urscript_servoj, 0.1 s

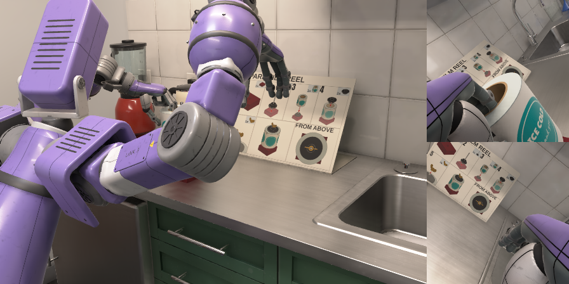R joints 58 111 26 103 113 -97 21, 353 -386 307, 0 0 -100, 100 0 0, 96, tips 15 -12 123, 21 106 124, 4 106 125, -13 107 122. L joints 134 50 -69 127 -104 66 -136, 480 36 181, 26 -20 -94, -72 61 -33, 24, tips 18 -27 124, 24 -66 126, 8 -66 126, -10 -43 55. Torso joints 324. Base. Camera -388 -886 482, 73 62 -29, 64 -77 -4
servoj([1.0176, 1.9288, 0.4454, 1.8040, 1.9657, -1.6938, 0.3747]) # right
rq_move(0) # right
set_thumb([0.015, -0.012, 0.123]) # right
set_index([0.021, 0.106, 0.124]) # right
set_middle([0.004, 0.106, 0.125]) # right
set_ring([-0.013, 0.107, 0.122]) # right
servoj([2.3403, 0.8689, -1.2119, 2.2147, -1.8237, 1.1547, -2.3746]) # left
rq_move(191) # left
set_thumb([0.018, -0.027, 0.124]) # left
set_index([0.024, -0.066, 0.126]) # left
set_middle([0.008, -0.066, 0.126]) # left
set_ring([-0.010, -0.043, 0.055]) # left
set_torso([0.324])
set_base([0.000, 0.000, 0.0000])

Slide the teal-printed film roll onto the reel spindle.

servoj([1.0202, 1.9274, 0.4451, 1.8053, 1.9653, -1.6956, 0.3754]) # right
servoj([2.3312, 0.8778, -1.2124, 2.2338, -1.8504, 1.1452, -2.3646]) # left
rq_move(230) # left
set_thumb([0.020, -0.064, 0.108]) # left
set_index([0.021, -0.045, 0.119]) # left
set_middle([0.005, -0.045, 0.115]) # left
set_ring([-0.010, -0.042, 0.056]) # left
